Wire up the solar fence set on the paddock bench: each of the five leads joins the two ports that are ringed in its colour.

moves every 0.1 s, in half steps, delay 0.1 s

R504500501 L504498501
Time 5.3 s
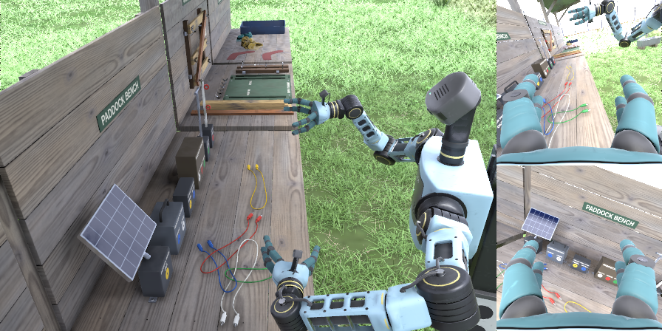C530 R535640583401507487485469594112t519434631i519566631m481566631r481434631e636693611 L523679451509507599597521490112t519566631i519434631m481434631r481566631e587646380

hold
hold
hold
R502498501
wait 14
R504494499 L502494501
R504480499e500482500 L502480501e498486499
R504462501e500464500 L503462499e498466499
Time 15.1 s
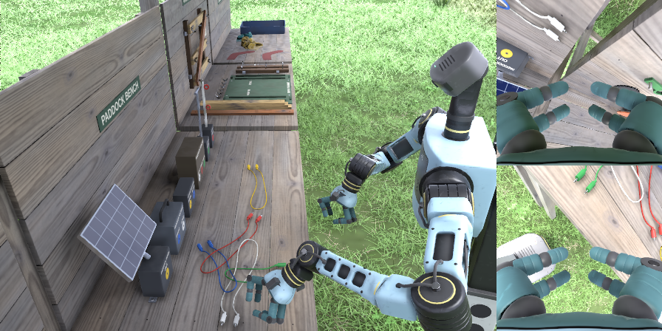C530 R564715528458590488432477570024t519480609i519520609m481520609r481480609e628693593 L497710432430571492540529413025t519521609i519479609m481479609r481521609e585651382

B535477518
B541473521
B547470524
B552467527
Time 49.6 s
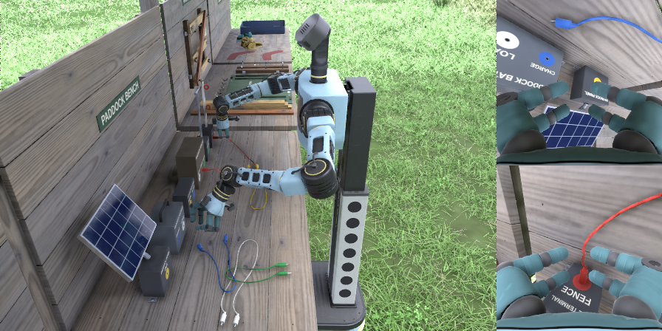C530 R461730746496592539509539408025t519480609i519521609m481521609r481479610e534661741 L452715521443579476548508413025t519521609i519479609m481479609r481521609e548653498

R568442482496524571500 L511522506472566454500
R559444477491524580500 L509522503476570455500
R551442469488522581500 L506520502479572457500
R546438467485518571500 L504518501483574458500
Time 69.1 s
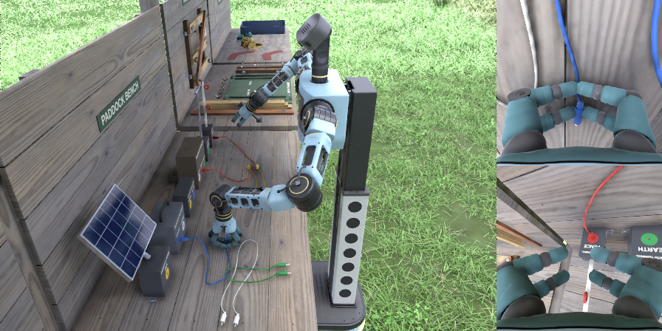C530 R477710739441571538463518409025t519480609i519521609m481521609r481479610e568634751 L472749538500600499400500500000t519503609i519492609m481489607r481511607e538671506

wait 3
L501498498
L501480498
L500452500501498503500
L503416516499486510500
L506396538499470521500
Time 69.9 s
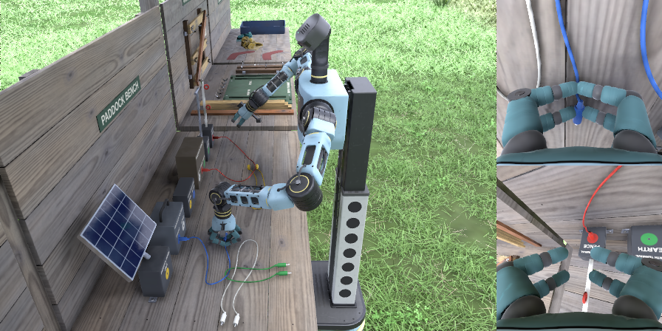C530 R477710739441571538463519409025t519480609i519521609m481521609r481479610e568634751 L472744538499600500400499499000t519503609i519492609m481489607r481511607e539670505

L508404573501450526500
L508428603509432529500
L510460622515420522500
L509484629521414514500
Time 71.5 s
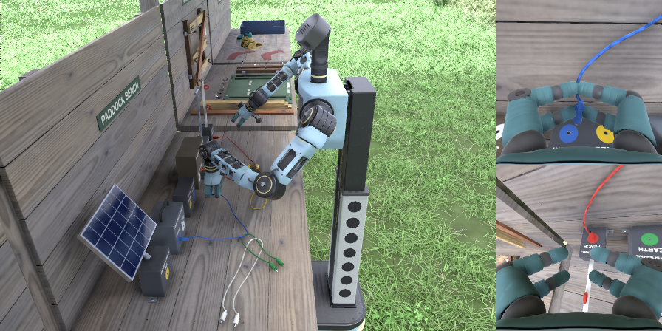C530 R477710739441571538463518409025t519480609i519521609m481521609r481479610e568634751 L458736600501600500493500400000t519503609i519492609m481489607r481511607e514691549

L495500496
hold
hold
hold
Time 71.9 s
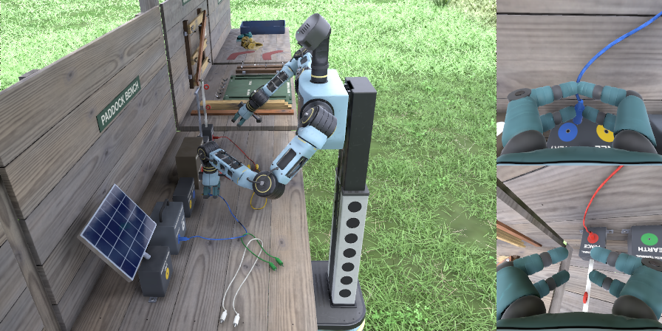C530 R477710739441571538463518409025t519480609i519521609m481521609r481479610e568634751 L456736600500600500493500400000t519503609i519492609m481489607r481511607e514691549

L493508513499492502500
L484516528499484502500
L475518536499478502500
L472514530499476502500
L475506517
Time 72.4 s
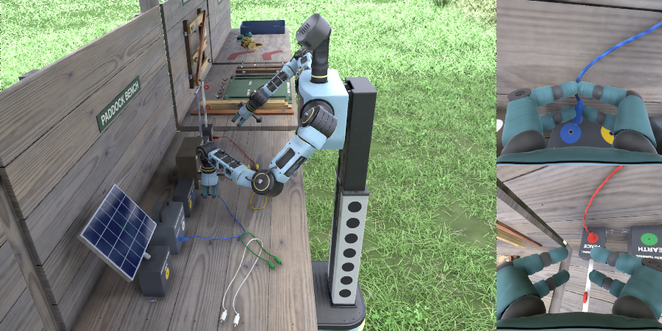C530 R477710739441571538463518409025t519480609i519521609m481521609r481479610e568634751 L454738604499600500501500400000t519503609i519492609m481489607r481511607e512691554

L481502506
L485500501
L487498500
L488498498
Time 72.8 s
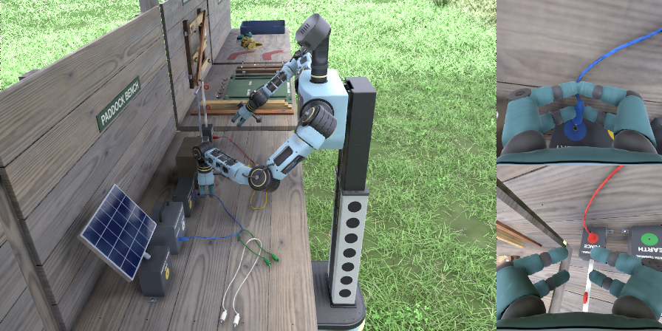C530 R477710739441571538463518409025t519480609i519521609m481521609r481479610e568634751 L450739606499600499508500400000t519503609i519492609m481489607r481511607e510689558

L487498500
L487498500
L487498500
L485500499
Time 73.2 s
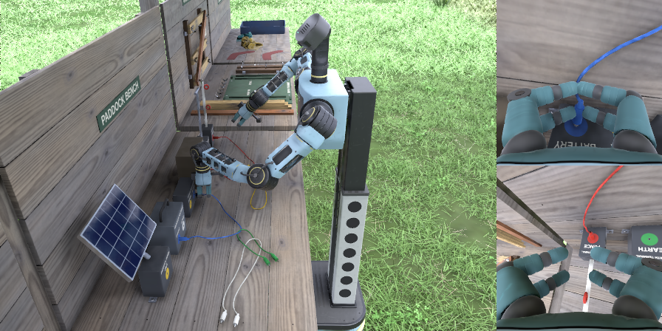C530 R477710739441571538463518409025t519480609i519521609m481521609r481479610e568634751 L448739606499600499508500400000t519503609i519492609m481489607r481511607e508688559

L482500498
L479500499
L477500498
hold
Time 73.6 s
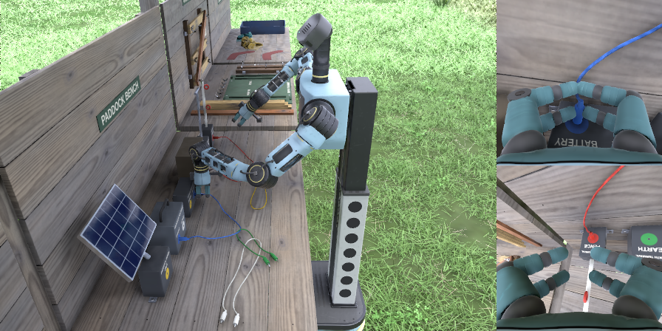C530 R478710739440571538463518409025t519480609i519521609m481521609r481479610e568634751 L446739606498600500507500400000t519503609i519492609m481489607r481511607e507687561

hold
hold
hold
hold
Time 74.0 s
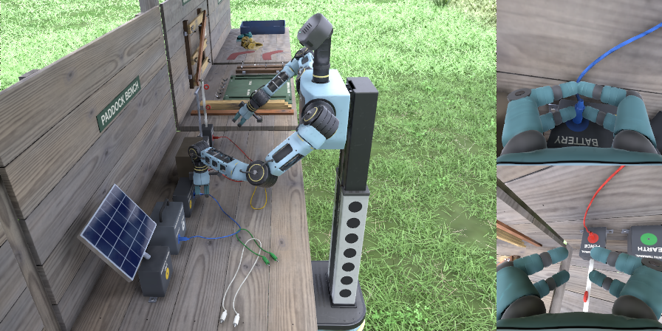C530 R478710739440571538463518409025t519480609i519521609m481521609r481479610e568634751 L445739606498600499507500400000t519503609i519492609m481489607r481511607e507687561

L497502497501498498500
L507502498
L508502496
L508502496501500498500
hold
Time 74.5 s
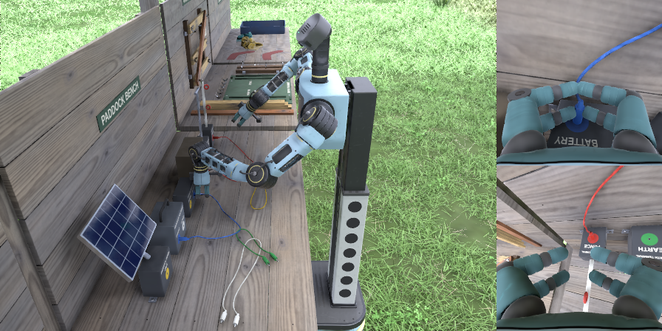C530 R477710739441571538463518409025t519480609i519521609m481521609r481479610e568634751 L446739606498600500508500400000t519503609i519492609m481489607r481511607e507687560

hold
L505500498
Li500523475m500520480
Lt500491489i500517483m500515486r500485486
L503500497t500505497i500501495m500502497r500498497
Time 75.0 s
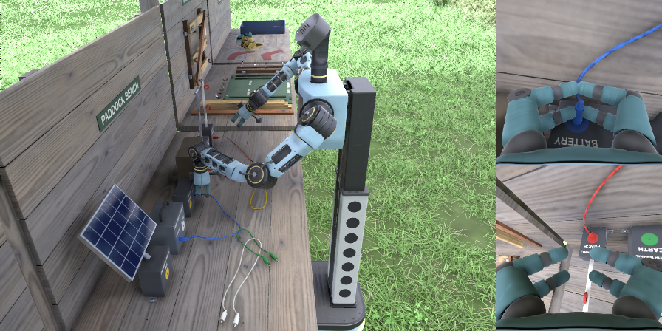C530 R477710739441571538463518409025t519480609i519521609m481521609r481479610e568634751 L446739606499600500508500400000t519503609i519492609m481489607r481511607e508688560

Lt500515500i500489500m500492502r500508502
Lt500517501i500486501m500490502r500510502
Li500487503m500490502r500510502
Lt500506501m500494502r500506502
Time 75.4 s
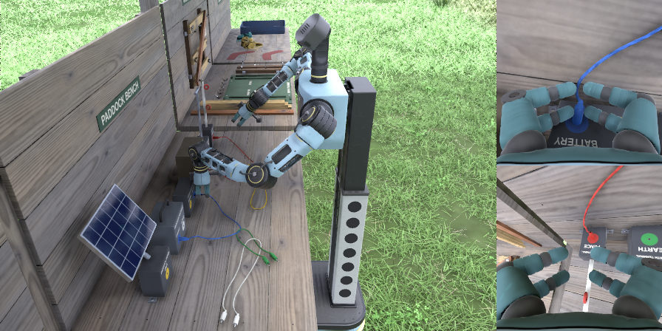C530 R477710739441571538463518409025t519480609i519521609m481521609r481479610e568633751 L446739606499600500508500400014t519515608i519486608m481484608r481516608e508688560

Li500498501m500499501r500502501
Lt500499500r500499500
Lt500499500
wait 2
L501500498
hold
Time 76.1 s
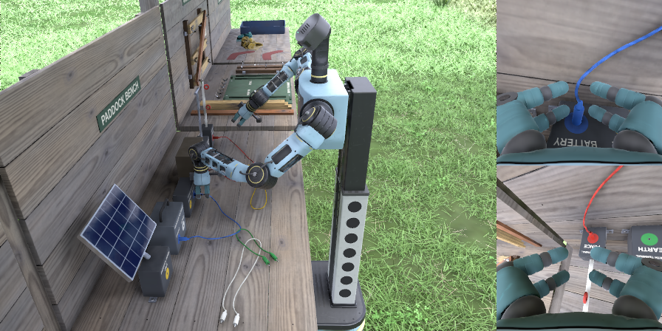C530 R477710739441571538463518409025t519480609i519521609m481521609r481479610e568634751 L446739606499600500508500400025t519520609i519480609m481479609r481521609e508688560

hold
hold
L525470496
L546442495501498503500
L566426494508492520500
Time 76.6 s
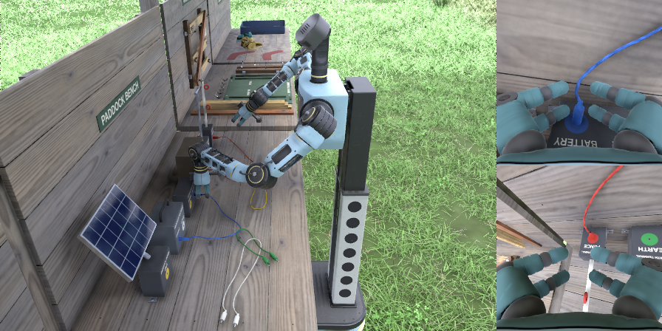C530 R477710739441571538463518409025t519480609i519521609m481521609r481479610e568634751 L447739606499600500508500400025t519520609i519480609m481479609r481521609e508688559

L572428489516484538500e572546430
L571444474526472554500
L567460456532462560500
L571476432531448549500
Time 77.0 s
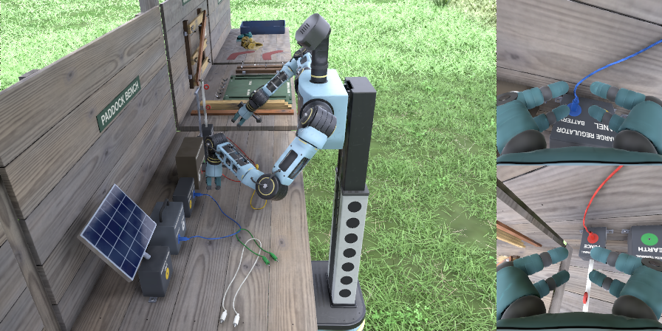C530 R477710739441571538463518409025t519480609i519521609m481521609r481479610e568633751 L457727605480598507515510402025t519520609i519480609m481479609r481521609e519695548

L576488412527438526500
L577502404517432493500
L573514403510428465500
L568520405505426449500
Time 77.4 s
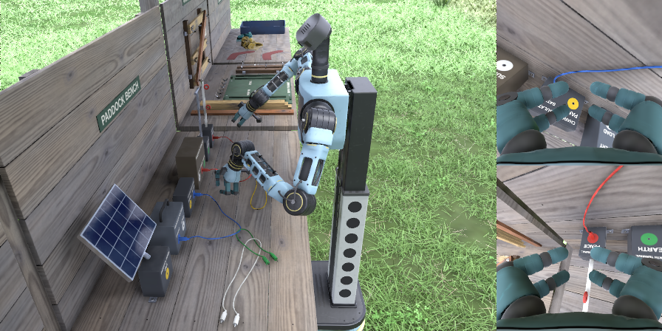C530 R478710739440571538463518409025t519480609i519521609m481521609r481479610e568634751 L469724592458590511543530415025t519520609i519480609m481479609r481520609e540699532

L565522406504422446500
L564522404504420448500e524496487
L565522400503416455500e525478458
L565518394503412467500e539458427
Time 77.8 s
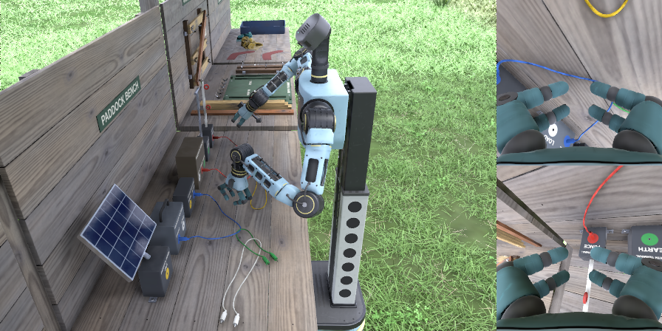C530 R477710739441571538463518409025t519480609i519521609m481521609r481479610e568634751 L481728576484599502582514444025t519520609i519480609m481479609r481520609e547699531

L568514386503410480500e560438409
L569512378501408490500e584422407
L572510375499410496500e607428432
L573510373499414497500e623448470
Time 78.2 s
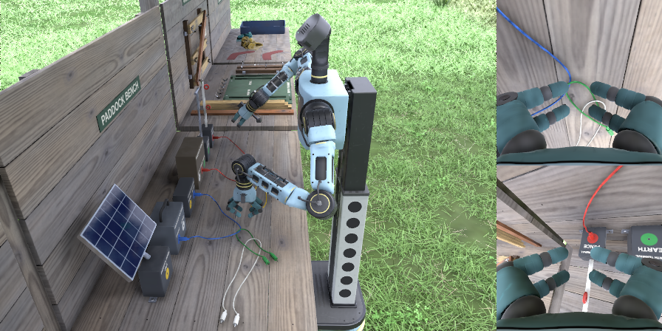C530 R477710739441571538463518409025t519480609i519521609m481521609r481479610e568634751 L492731557499600501600501494025t519520609i519480609m481479609r481520609e557690517

L574510376499422497500
L569510382498436499500
L562510397498452499500
L553508417496470499500
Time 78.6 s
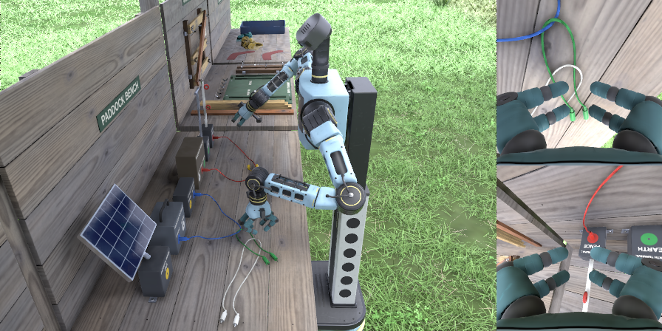C530 R477710739441571538463518409025t519480609i519521609m481521609r481479610e568634751 L504732536500600501591500541025t519520609i519480609m481479609r481520609e578683515

L541506438496484499500
L526504463
L512504483498498499500
L504502495
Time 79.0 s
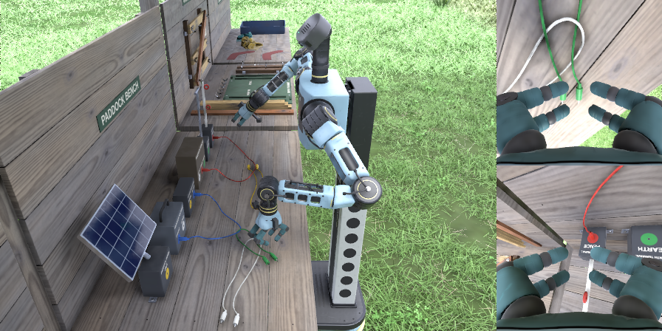C530 R477710739441571538463518409025t519480609i519521609m481521609r481479610e568634751 L512733524499600500585500553025t519520609i519480609m481479609r481520609e588681518

hold
hold
L502524501500498500500
L502548501
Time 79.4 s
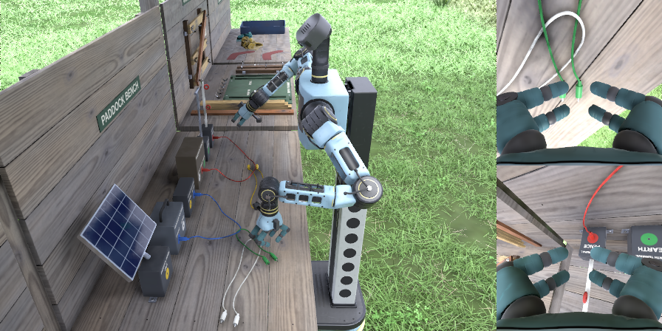C530 R477710739441571538463518409025t519480609i519521609m481521609r481479610e568634751 L512734523500600500585500553025t519520609i519480609m481479609r481520609e588681519

L502566501500496500500
L500568500
L500558500
L502544501
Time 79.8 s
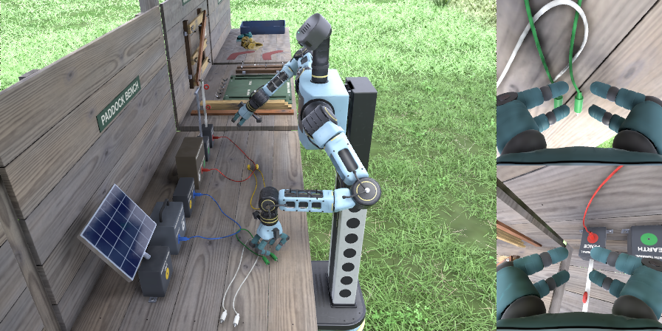C530 R477710739441571538463518409025t519480609i519521609m481521609r481479610e568634751 L512745523500600500584500555025t519520609i519480609m481479609r481520609e588683520

L502526501
hold
hold
Lm500498501
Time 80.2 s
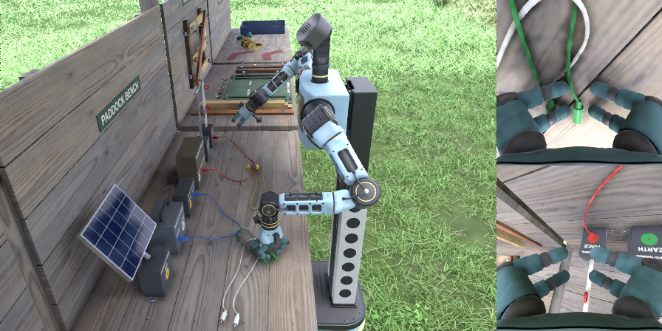C530 R478710739440571538463518409025t519480609i519521609m481521609r481479610e568634751 L512748524499600499584501555024t519520609i519480609m481481608r481520609e588684521

L501506498
Lt500496500i500505500m500504501r500495500
Lm500504501
Lt500496500
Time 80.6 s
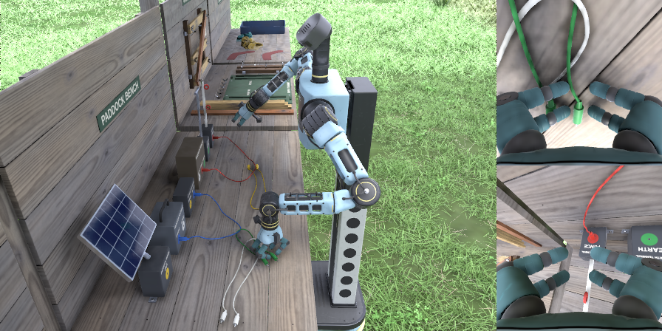C530 R478710739440571538463518409025t519480609i519521609m481521609r481479610e568634751 L512748524499600499584501555021t519518609i519482609m481482608r481518609e588684521

Lt500496500i500505500m500504501r500496500
Lt500496501i500505501m500503502r500496501
Lt500496501m500503502r500496501
Lt500496501i500504501m500498502r500501501
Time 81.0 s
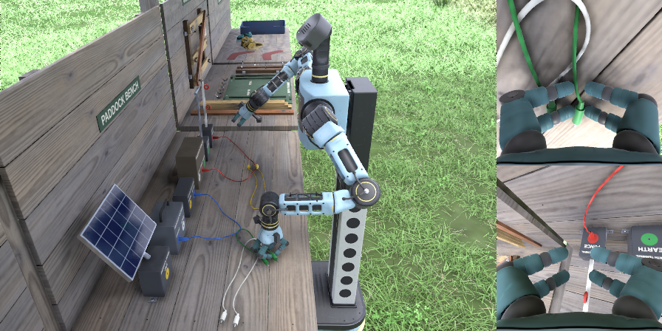C530 R478710739440571538463518409025t519480609i519521609m481521609r481479610e568634751 L512748524499600499584501555010t519513609i519487609m481487608r481514609e588684521

Lt500495500i500505500
Lt500495500i500505500m500498500
Lt500495500i500505500
Lt500495500i500503500
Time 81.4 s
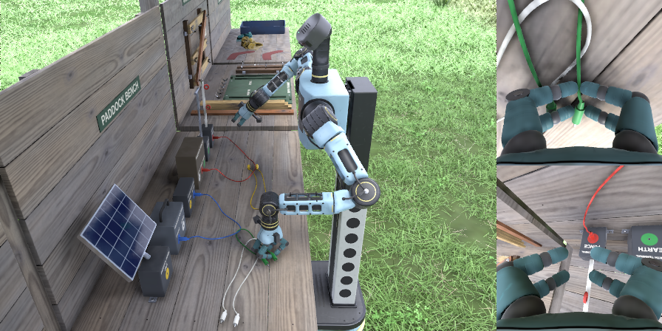C530 R478710739441571538463518409025t519480609i519521609m481521609r481479610e568634751 L512748524499600499584501555001t519508609i519491609m481486608r481515609e588684521

Lt500497497i500505496m500505497r500494497
Lt500491491i500515487m500516489r500484488
Lt500485485i500522476m500523479r500477478
Lt500484485i500523475m500522478r500477477
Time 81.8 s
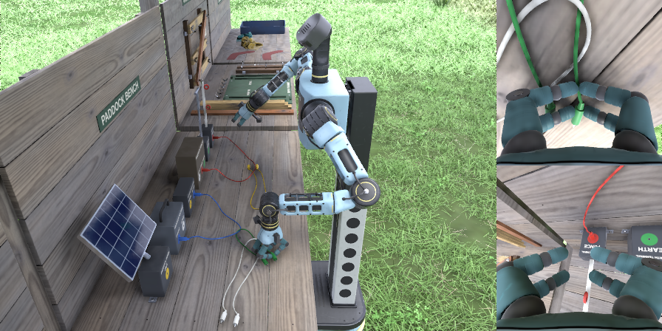C530 R478710739441571538463518409025t519480609i519521609m481521609r481479610e568634751 L512749524500600500584500555000t519507608i519492608m481488607r481512608e588684521

Lt500485486i500522477m500521479r500478478
Lt500487488i500520479
Lm500521480
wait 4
L501498498
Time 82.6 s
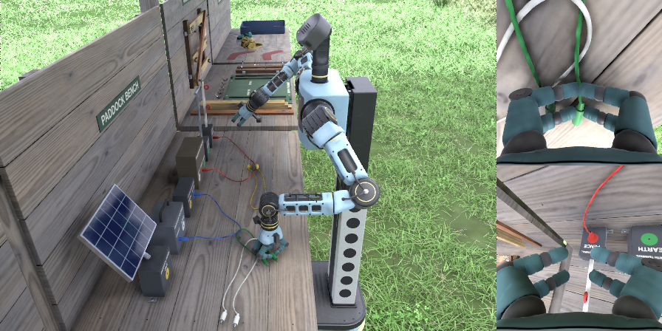C530 R477710739441571538463518409025t519480609i519521609m481521609r481479610e568634751 L512749524500600499584500555000t519505606i519495606m481489606r481512607e588684521

L501476498
L499448502502502501500
L494414517500510500500
L486394540500524500500
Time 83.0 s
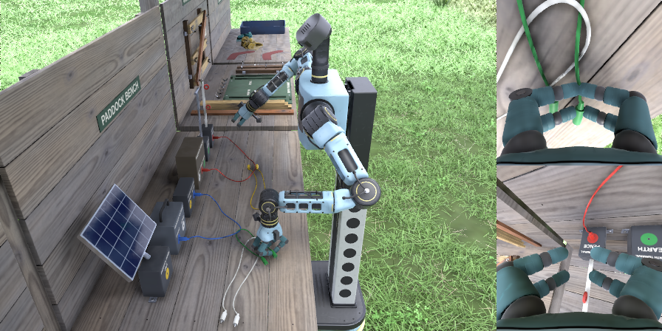C530 R477710739441571538463518409025t519480609i519521609m481521609r481479610e568634751 L512744524500600500584500554000t519505606i519495606m481490606r481512607e588683520

L468398573500538500500e445486457
L453416602500552500500
L444438627501560498500e374476432
L449454639501566498500e349472440
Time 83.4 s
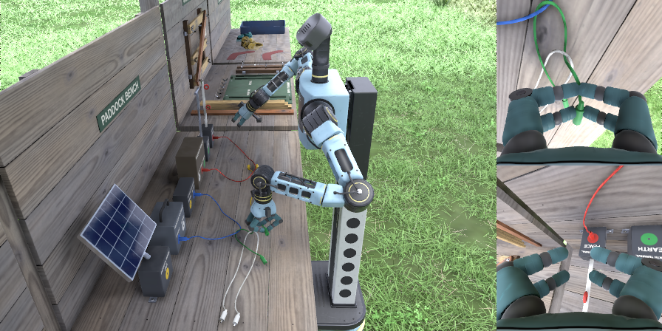C530 R478710739441571538463518409025t519480609i519521609m481521609r481479610e568634751 L506727537499600499594501533000t519505606i519495606m481490606r481512607e581681514

L461462645501570498500e336472459
L471466647503574499500e343496495
L479466648502578501500e346514526
L485466650502582501500e348522552
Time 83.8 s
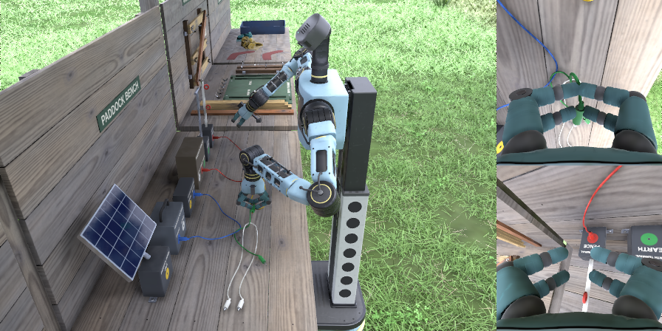C530 R477710739441571538463519409025t519480609i519521609m481521609r481479610e568634751 L499721562500600499600500492000t519505606i519495606m481490606r481512607e554678507

L496464649502586501500e349512565
L502464645503592499500e352496575
L503462641502594501500e358480583
L497460639502594505500e364462590
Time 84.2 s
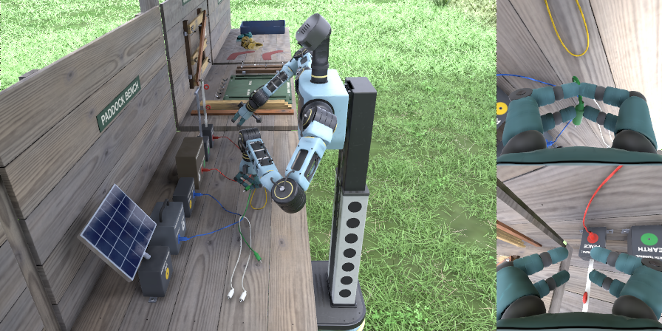C530 R477710739441571538463519409025t519480609i519521609m481521609r481479610e568634751 L497715587500600499583500444000t519505606i519495606m481490606r481512607e528681518

L486458635509588518500e379442582
L477456632515584531500e406442573
L470454632522578540500e431456569
L468454633520572539500
